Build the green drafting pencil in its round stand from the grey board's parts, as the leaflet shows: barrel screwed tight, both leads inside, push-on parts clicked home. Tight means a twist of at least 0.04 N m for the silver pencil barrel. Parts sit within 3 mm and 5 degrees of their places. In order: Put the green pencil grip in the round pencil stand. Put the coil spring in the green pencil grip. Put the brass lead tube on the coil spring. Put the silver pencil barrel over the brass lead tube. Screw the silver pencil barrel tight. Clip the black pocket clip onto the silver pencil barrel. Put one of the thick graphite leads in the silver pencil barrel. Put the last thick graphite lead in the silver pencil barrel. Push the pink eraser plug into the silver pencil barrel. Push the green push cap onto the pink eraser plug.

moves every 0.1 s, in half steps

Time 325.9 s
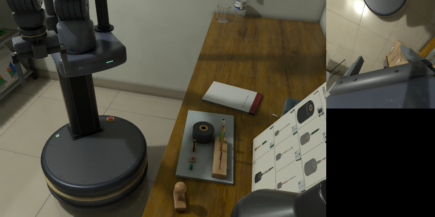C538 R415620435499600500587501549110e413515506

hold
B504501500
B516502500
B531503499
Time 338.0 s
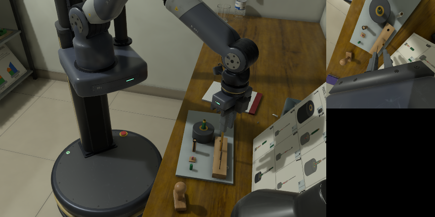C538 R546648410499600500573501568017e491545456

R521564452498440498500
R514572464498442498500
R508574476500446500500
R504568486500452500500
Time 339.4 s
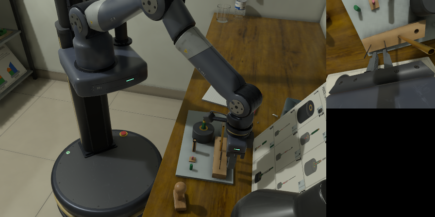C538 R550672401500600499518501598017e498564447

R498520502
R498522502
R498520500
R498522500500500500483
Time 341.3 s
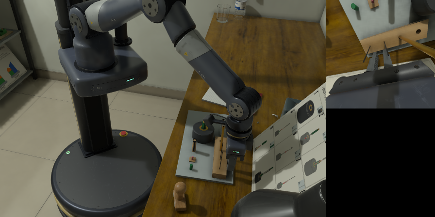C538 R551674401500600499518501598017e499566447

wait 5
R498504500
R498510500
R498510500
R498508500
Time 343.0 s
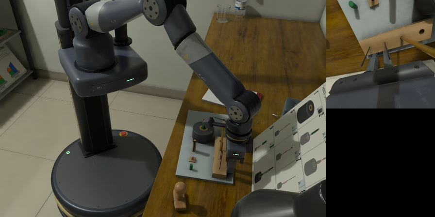C538 R551677401500600499518501598017e499568446

R498498502
hold
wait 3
R500496500
R502490500
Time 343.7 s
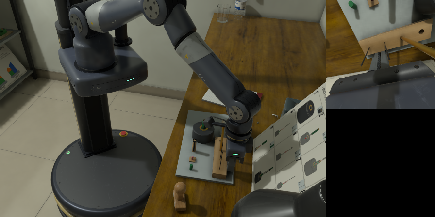C538 R551676401500600499518501598005e499567446

R500476500
R498456502
R496432504
R494412510
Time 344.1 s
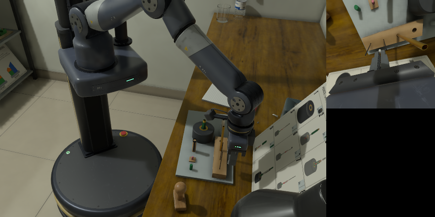C538 R551668401500600499518501598005e498562448

R490404520
R484404534
R477416552
R473430568
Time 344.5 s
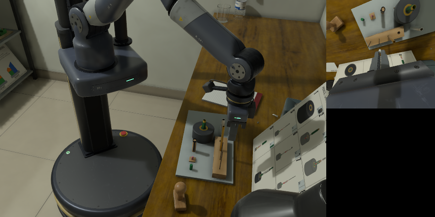C538 R548648408500600499518501598005e492546455

R467452582
R463478590
R463506594
R465528586
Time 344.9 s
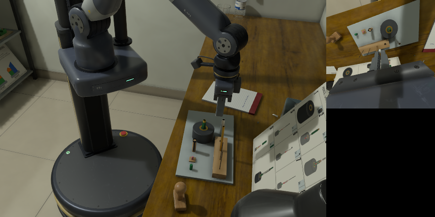C538 R541643426500600499518501598005e486533467

R473544566
R481550544
R488546524
R494534510
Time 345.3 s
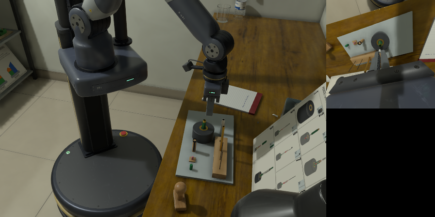C538 R537653436500600499518501598005e487533469

R498518504
R498504502
hold
hold
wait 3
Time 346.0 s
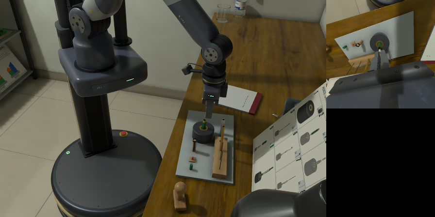C538 R536655437500600499518501598005e488534469

R496504500
R494510500
R494510500
R496508500
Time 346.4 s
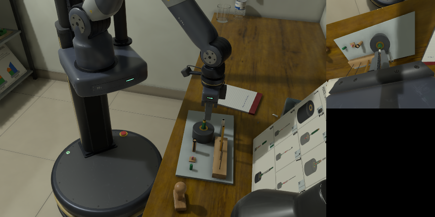C538 R536657437500600499518501598005e489535468

R496506500
R498508502
R498508502
R498506500
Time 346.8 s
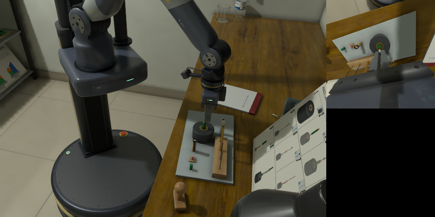C538 R536659437500600499518501598005e489536468

R498502500
R498500500
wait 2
R498498500500500500512
hold
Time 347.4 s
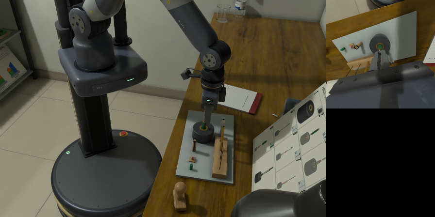C538 R536660437500600499518501598006e490536467

hold
hold
R498490500
R498476498
